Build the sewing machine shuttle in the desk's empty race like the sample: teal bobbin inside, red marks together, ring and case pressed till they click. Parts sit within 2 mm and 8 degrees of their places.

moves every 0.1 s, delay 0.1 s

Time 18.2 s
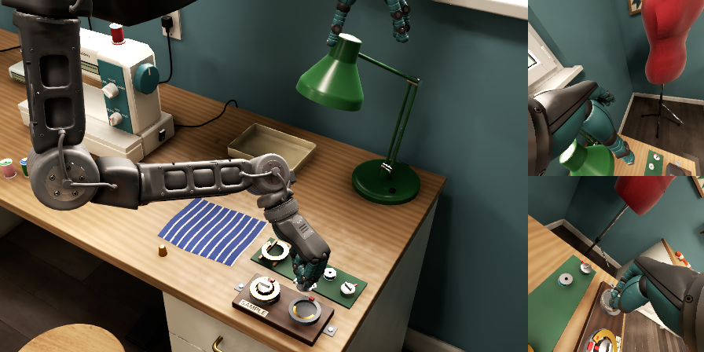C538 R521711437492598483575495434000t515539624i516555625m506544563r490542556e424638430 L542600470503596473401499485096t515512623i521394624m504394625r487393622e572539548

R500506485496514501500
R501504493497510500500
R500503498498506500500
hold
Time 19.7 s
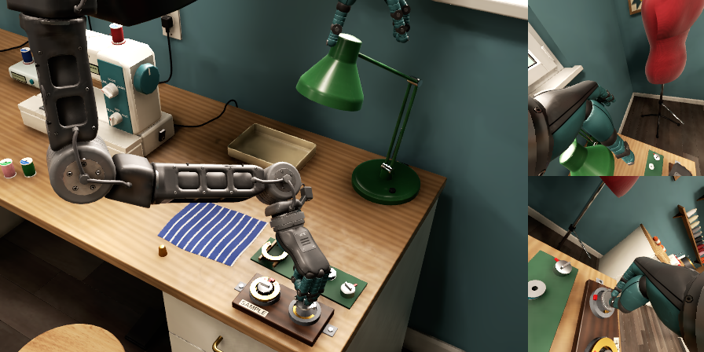C538 R521715432491597476561486422000t515539624i516555625m506544563r490542556e428639436 L542600470503596473401499485096t515512623i521394624m504394625r487393622e572539548

R500505501
R500504500
R500504499
R500504500
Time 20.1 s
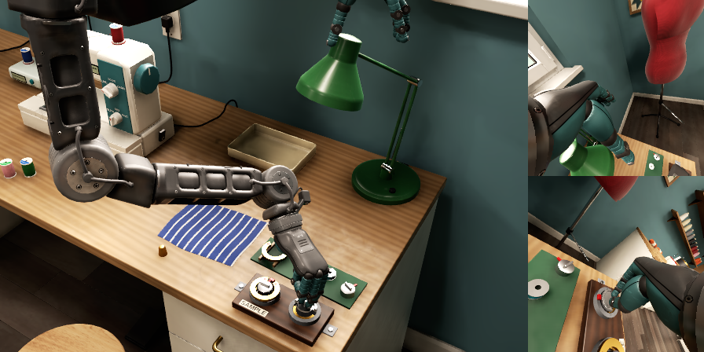C538 R521717432493596473561482423000t515539624i516555625m506544563r490542556e429639436 L542600470503596473401499485096t515512623i521394624m504394625r487393622e572539548

R500503501501500500500
R500502500503500499500
R499502497507500496500e492498490
R498502496510500494500
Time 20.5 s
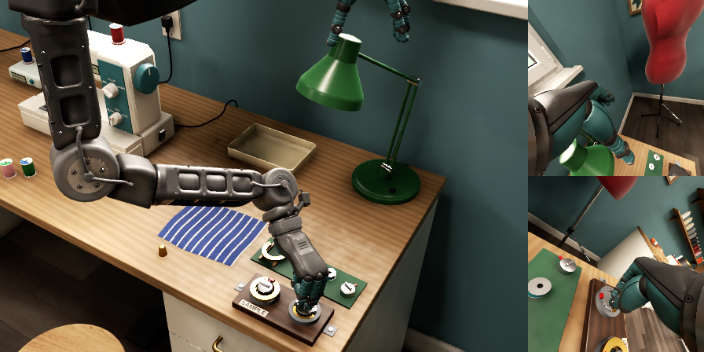C538 R521718433494597476561484422000t515539624i516555625m506544563r490542556e428639435 L542600470503596473401499485096t515512623i521394624m504394625r487393622e572539548

R497502496511500493500
R498502498511500494500
R499502499508500495500
R500502499504500497500t502508498m500501499r500501499
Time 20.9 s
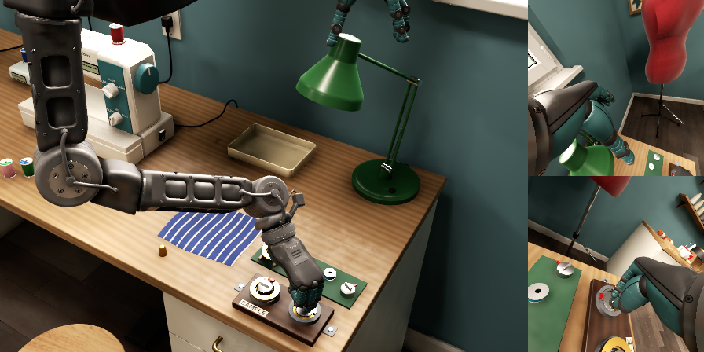C538 R520719432503600491559491420000t515539624i516555625m506544563r490542556e422638431 L542600470503596473401499485096t515512623i521394624m504394625r487393622e572539548

R500501500
Rt502507498
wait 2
Rt501505499i501494498
Rt500501500i500499500
Rt500498500i500502500
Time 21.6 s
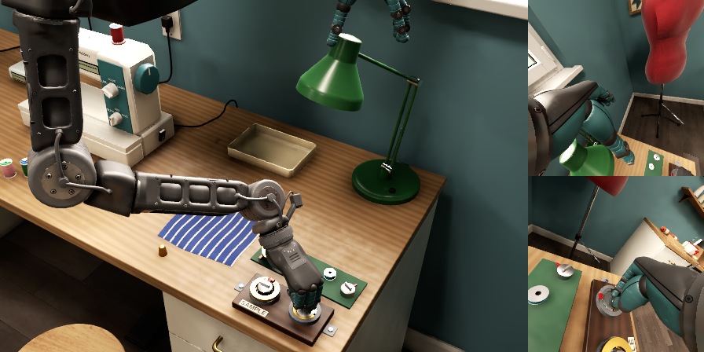C538 R521719432505600493559491420000t515539624i516555625m507545562r490543555e422638431 L542600470503596473401499485096t515512623i521394624m504394625r487393622e572539548

Rt500496500i500503500
Rt500496500i499504500
Rt500496500
hold
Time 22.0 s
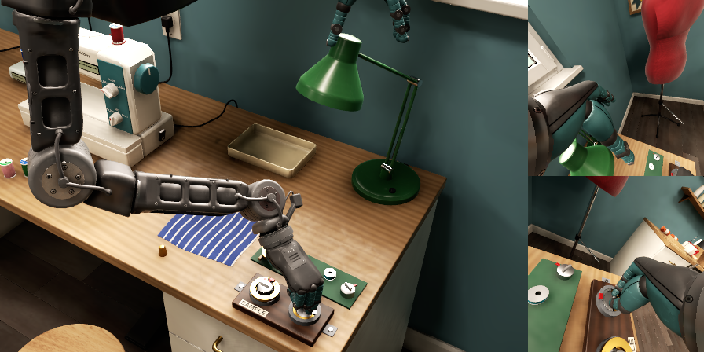C538 R521719432505600493559491420000t515537624i516559626m507545562r490543555e422638431 L542600470503596473401499485096t515512623i521394624m504394625r487393622e572539548

Rt500496500
hold
Rt500497501
R500500500t500497501
R500498500
R501492502500499500500
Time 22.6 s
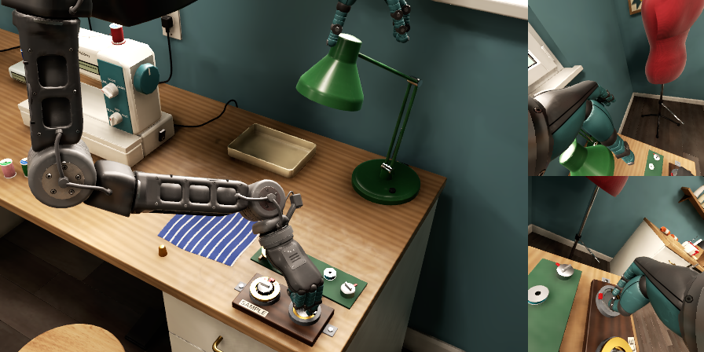C538 R521719432505600493559491420003t515534624i515560626m507545562r490543555e422638431 L542600470503596473401499485096t515512623i521394624m504394625r487393622e572539548

R504482506501497501500m500500501r500500501
R508476514501495501500t500501500m500500502r500498504
R515480527501492502500t500501500m500499507r500499505e509501501
R521488539502490502500m500499505r500499505e518503508
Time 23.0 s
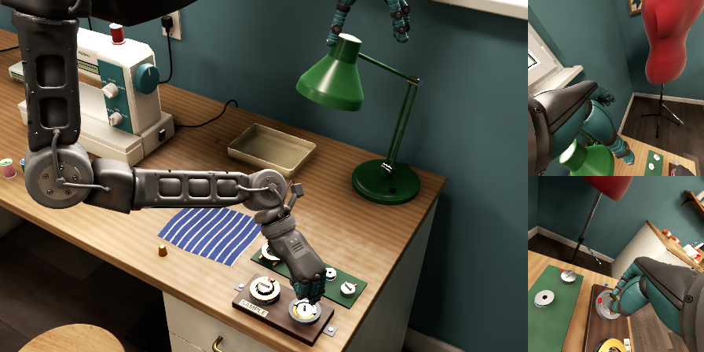C538 R523712436505600494563493423005t515533624i515560626m507545564r490542558e422638430 L542600470503596473401499485096t515512623i521394624m504394625r487393622e572539548

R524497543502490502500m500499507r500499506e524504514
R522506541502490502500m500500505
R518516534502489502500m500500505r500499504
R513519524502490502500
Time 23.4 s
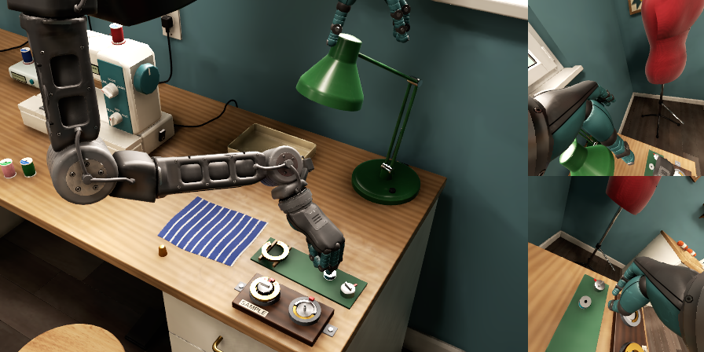C538 R532712453502600498575497433004t515533624i515560626m507544572r490541564e432639436 L542600470503596473401499485096t515512623i521394624m504394625r487393622e572539548

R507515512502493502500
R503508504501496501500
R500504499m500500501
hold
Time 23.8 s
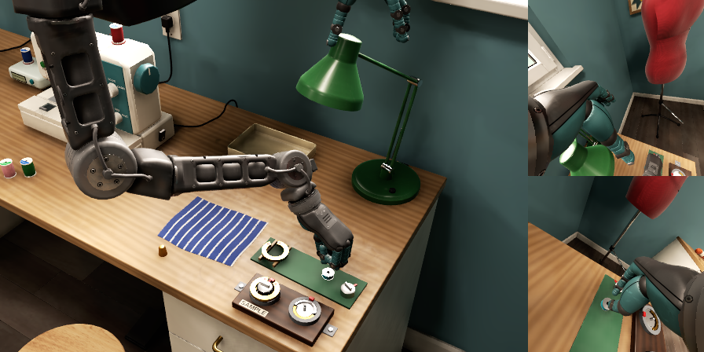C538 R535717458500600499580500441004t515533624i515560626m507544574r490541566e435639438 L542600470503596473401499485096t515512623i521394624m504394625r487393622e572539548

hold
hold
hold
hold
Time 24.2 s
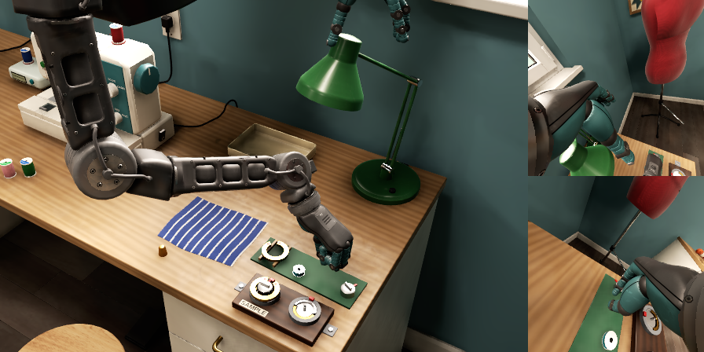C538 R535717458500600499580500441004t515533624i515560626m507544574r490541566e435639437 L542600470503596473401499485096t515512623i521394624m504394625r487393622e572539548

hold
R497500501500499500500t500492500i499508499
R492500502500497500500t500489500i499511499
R484500502500496500500i500510500
R478501502500496500500
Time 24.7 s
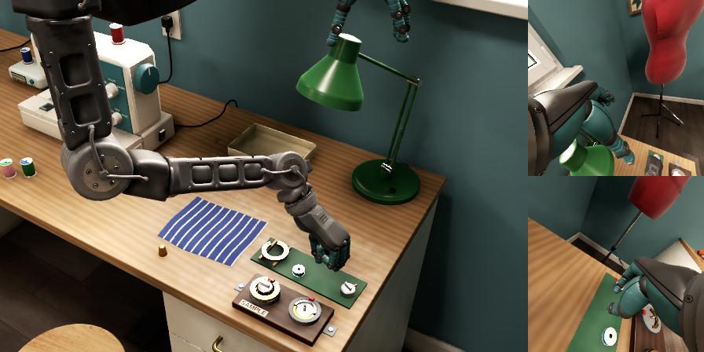C538 R532717458500600499582500443017t515524624i515570625m507544574r490541566e432639436 L542600470503596473401499485096t515512623i521394624m504394625r487393622e572539548

R475501503501495500500
R476502504501495500500e482497489
R479506503500497500500e486497492
R483510502500498500500
